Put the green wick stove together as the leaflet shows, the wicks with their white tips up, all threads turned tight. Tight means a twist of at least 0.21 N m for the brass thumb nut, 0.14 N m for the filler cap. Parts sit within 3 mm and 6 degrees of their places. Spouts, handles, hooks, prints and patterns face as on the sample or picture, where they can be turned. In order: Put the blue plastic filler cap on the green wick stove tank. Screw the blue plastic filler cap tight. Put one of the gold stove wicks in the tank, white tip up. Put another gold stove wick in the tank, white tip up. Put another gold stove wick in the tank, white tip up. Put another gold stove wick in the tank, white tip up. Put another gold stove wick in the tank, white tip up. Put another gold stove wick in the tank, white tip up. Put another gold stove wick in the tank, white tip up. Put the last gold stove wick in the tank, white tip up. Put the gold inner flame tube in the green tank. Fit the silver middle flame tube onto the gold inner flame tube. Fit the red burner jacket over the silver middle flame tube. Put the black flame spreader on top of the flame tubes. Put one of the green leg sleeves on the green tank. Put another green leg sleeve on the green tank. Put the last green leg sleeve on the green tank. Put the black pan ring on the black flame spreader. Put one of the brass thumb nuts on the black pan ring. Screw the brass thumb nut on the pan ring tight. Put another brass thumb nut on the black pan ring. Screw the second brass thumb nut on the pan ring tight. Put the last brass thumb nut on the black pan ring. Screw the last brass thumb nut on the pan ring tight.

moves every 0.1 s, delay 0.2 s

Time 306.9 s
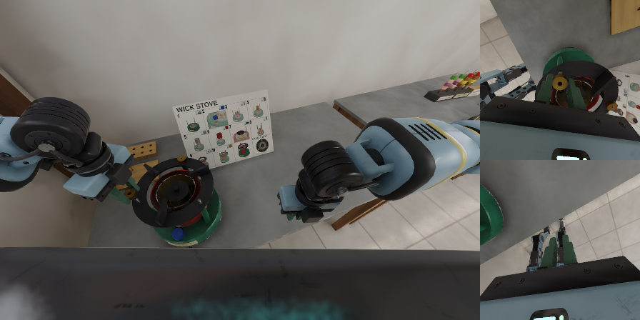C549 R534607291499600501600501505012e612542292 L429594302499600501521499598027e361547266

L500506500
L500506500
L500505500
L500505500
L500506500
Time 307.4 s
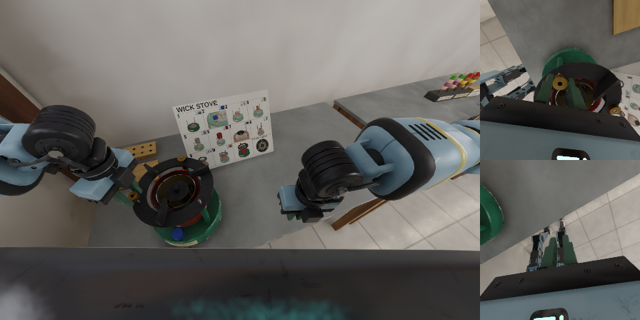C549 R534607291499600501600501505012e612542292 L429597302499600501521499598027e361548266

L500506500
L500505500
L500505500
L500506500
L500507500
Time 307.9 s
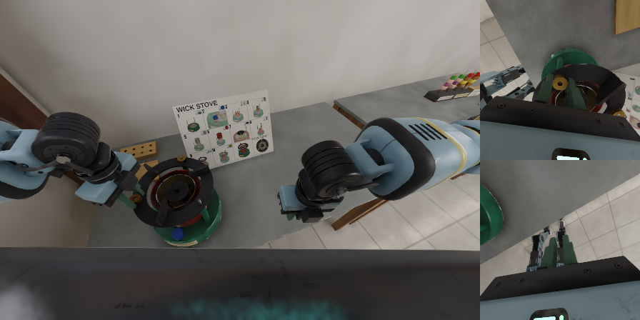C549 R534607291499600501600501505012e612542292 L429600302499600501521499598027e361549266

L500508500
L500500500500500500490
hold
hold
hold
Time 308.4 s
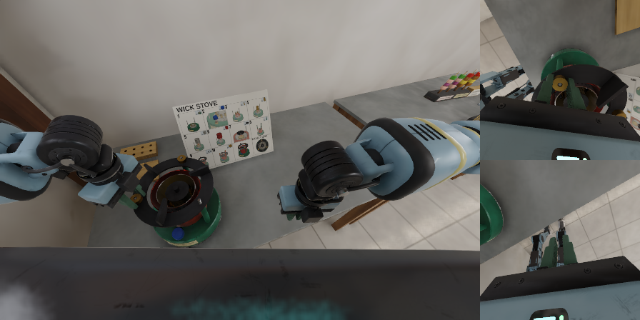C549 R534607291499600501600501505012e612542292 L429601302499600501521499598026e361550266

hold
hold
L500499500500516500500
L500500500500533500500
L500500500499545500500
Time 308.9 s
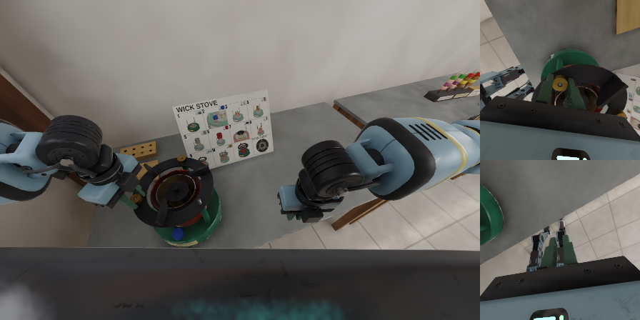C549 R534607291499600501600501505012e612542292 L429601302499600501524499597025e361550266

L500500500499551500500
L500500500500554500500e500497500
L500501500500555500500
L500501500499555500500
L500501500500555500500
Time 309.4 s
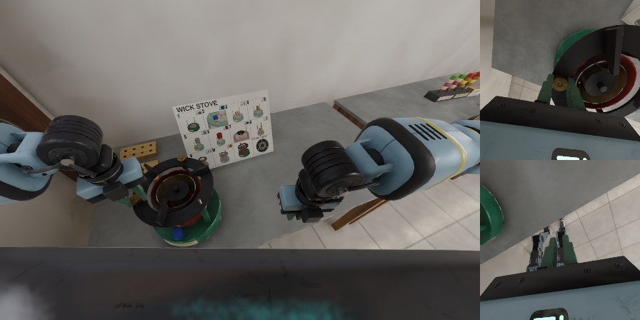C549 R534607291499600501600501505012e612542292 L429601302499600501591500541025e361550266

L500501500500555500500
L500501500500555500500e500497500
L500501500500556500500
L500501500499556500500
L500501500499555500500
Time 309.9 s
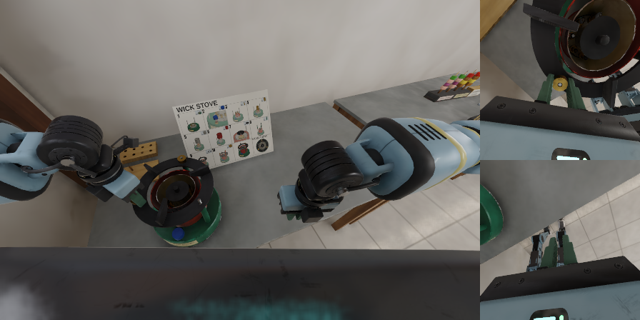C549 R534607291499600501600501505012e612542292 L429601302499600501582501443025e361550266

L500500499500554500500
L500500499500555500500e500498500
L500500499499555500500
L500500500499555500500
L500500500499556500500
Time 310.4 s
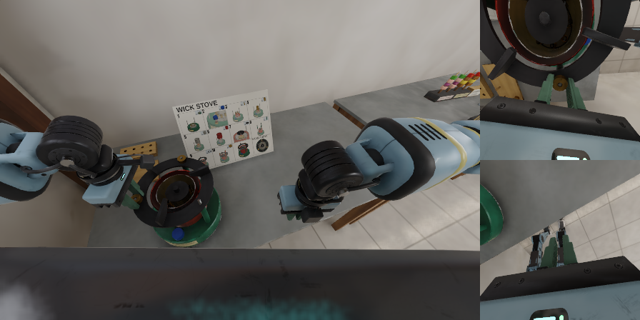C549 R534607291499600501600501505012e612542292 L429601301499600501492501400025e361549265

L500501500499555500500e499497500
L500501499499555500500
L500501499499555500500
L500501500499555500500
L500501500499555500500
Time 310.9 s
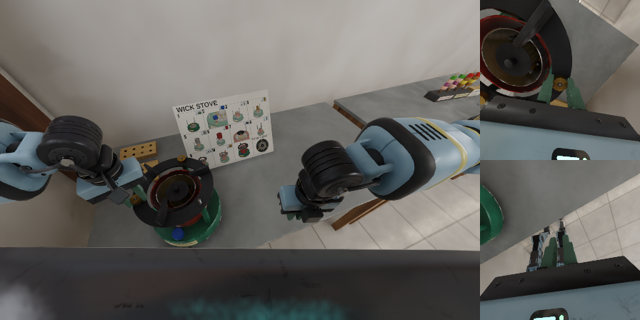C549 R534607291499600501600501505012e612542292 L429601302499600501410500456025e361549266

L500501500499555500500e500498501
L500500500500555500500
L500500500500551500500
L500500500500532500500
hold
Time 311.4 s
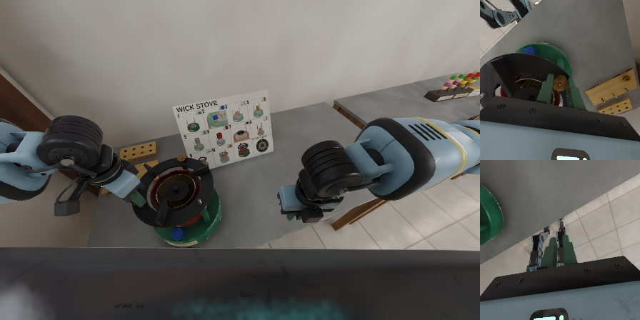C549 R534607291499600501600501505012e612542292 L429601302499600501416499555025e361548266

L500500500500502500500
hold
hold
L500500500500497500510
L500500500500492500500
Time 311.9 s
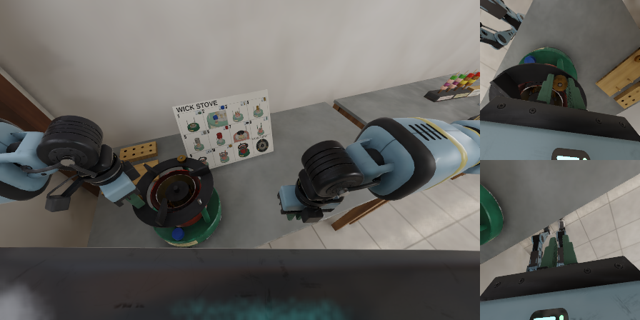C549 R534607291499600501600501505012e612542292 L429601302499600501428499570025e361549266

L500500500500474500500
L500500500500455500500
L500500500500447500500e500498500
L500500500500445500500
L500500500500445500500
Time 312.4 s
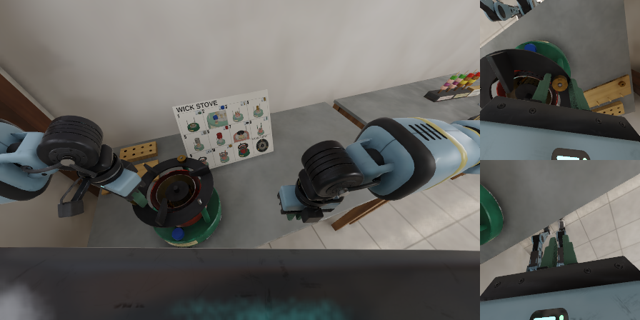C549 R534607291499600501600501505012e612542292 L429602302499600500404499528035e361549266

L500501500500445500500
L500500500500445501500
L500500500500445501500e500498501
L500500500501445500500
L500500500501445500500
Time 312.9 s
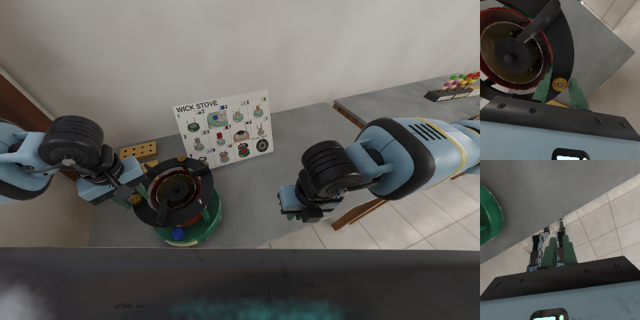C549 R534607291499600501600501505012e612542292 L430602302499600500427499432035e362550266

L500500499500445500500
L500500500500445500500
L500500500501445500500e500499500
L500500500501445500500
L500500500500445500500
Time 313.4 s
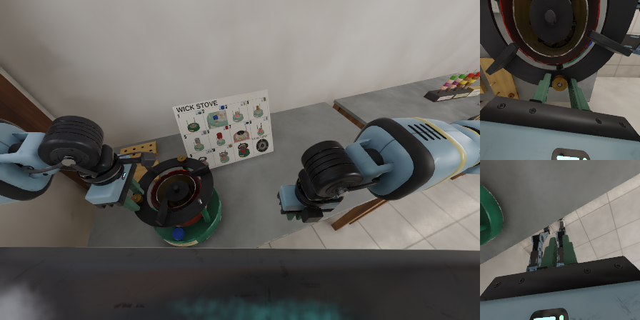C549 R534607291499600501600501505012e612542292 L429602302499600500522501402035e361550266

L500500500500445500500
L500500500500445500500e500499500
L500500500500445500500
L500500500500445500500
L500500500500445500500
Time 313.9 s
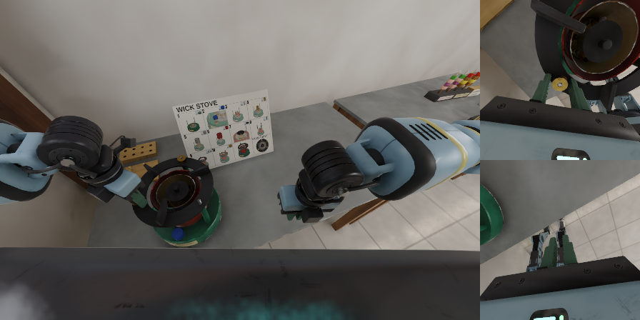C549 R534607291499600501600501505012e612542292 L429601301499600501595501469035e361550266

L500500500501445501500
L500500500500445501500e500498501
L500500500500445500500
L500500500501445500500
L500501500500446500500
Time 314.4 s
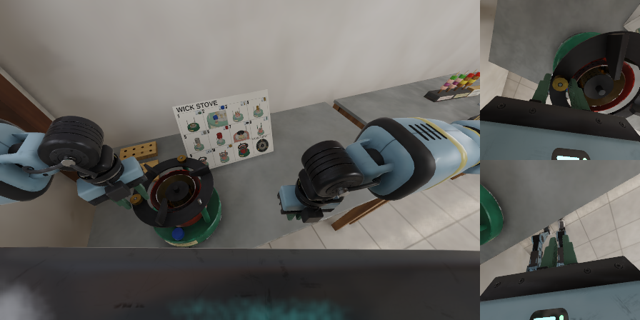C549 R534607291499600501600501505012e612542292 L429602302499600500575501567035e361550266

L500500500500449500500
L500500500500468500500
L500500500500488500500
hold
hold
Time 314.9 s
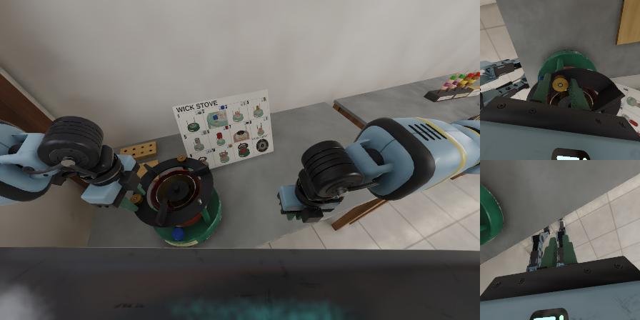C549 R534607291499600501600501505012e612542292 L429602302499600501504500600035e361551266

L500499500500503500484
L500499500500509500500
L500500500500526500500e500496500
L501500499500545500500
L500500499500554500500
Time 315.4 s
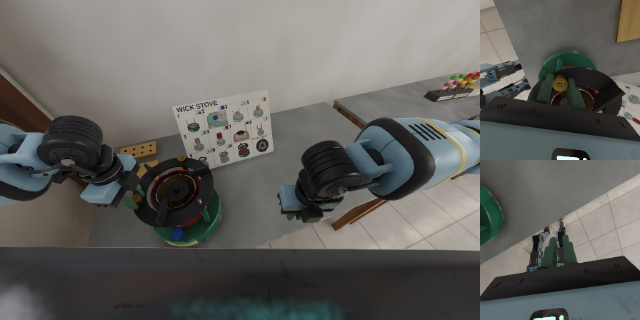C549 R534607291499600501600501505012e612542292 L429602302499600501514500599026e361551266

L500500500499555500500
L500500500499555500490
L500500500500555500500e499497500
L500500500500555500500
L500500500500555500500
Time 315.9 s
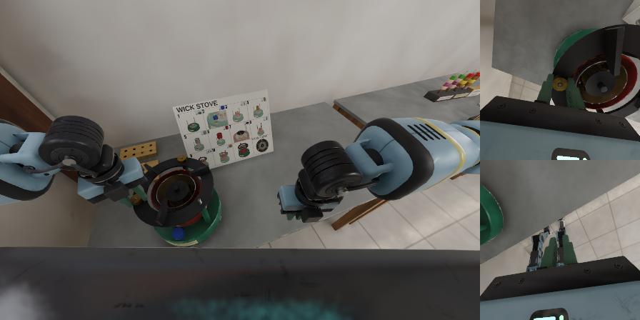C549 R534607291499600501600501505012e612542292 L430602302499600500591501541026e362551266

L500500500500556500500
L500500500499555500500
L500500500499555500500e500497500
L500500500500555500500
L501500500500555500500
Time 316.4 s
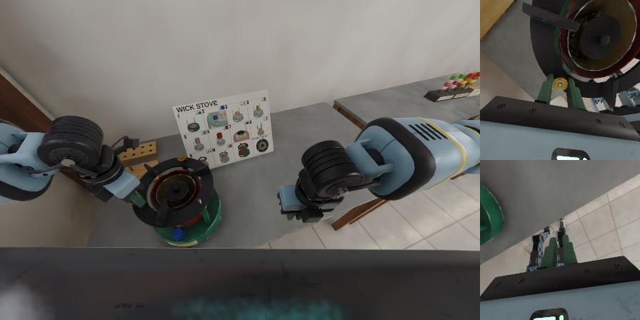C549 R534607291499600501600501505012e612542292 L429602302499600500582501443026e361550266

L501500500499556500500
L501500500499556500500
L501500499499555500500e499497500
L501500499499555500500
L501500499499555500500
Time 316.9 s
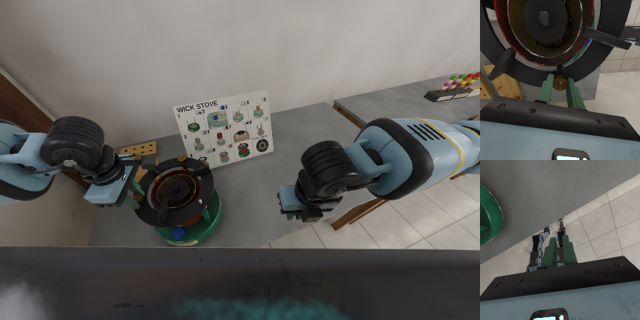C549 R534607291499600501600501505012e612542292 L430602302499600501492501400025e362550266

L501500499499555500500
L501500499499555500500
L501500499499556500500e500497501
L500500499499555500500
L500500499499555500500
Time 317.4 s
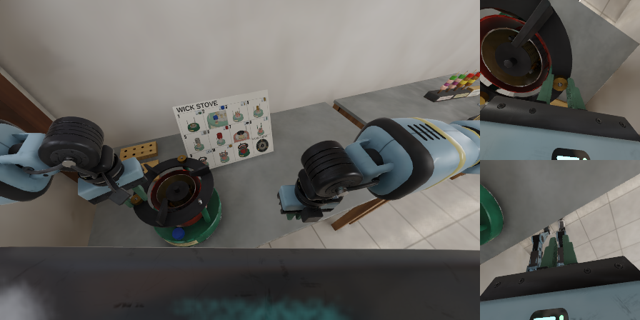C549 R534607291499600501600501505012e612542292 L430602302499600501410500457025e361550266

L500500499499555500500
L500500499499555501500
L500500499499551501500e501497502
L500500499499532500500
L500500499500512500500
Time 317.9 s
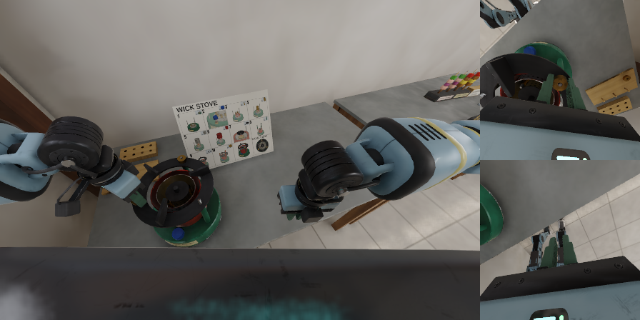C549 R534607291499600501600501505012e612542292 L430602302499600501416499555026e361549266

hold
hold
L500500500500497500510
L500500500500492500500
L500500500500474500500
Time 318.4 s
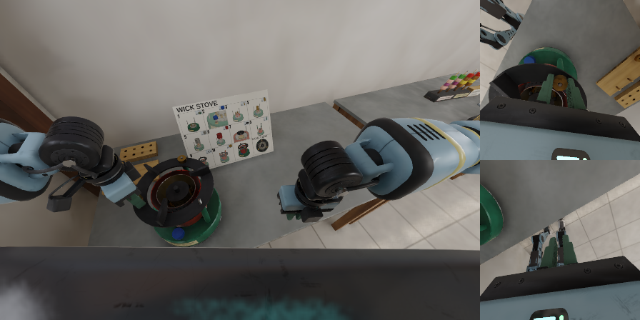C549 R534607291499600501600501505012e612542292 L430602302499600501428499570026e361549266

L500500500500455500500
L500500500500446500500
L500500500500445500500
L500500500500445500500e500498501
L500500500500445500500
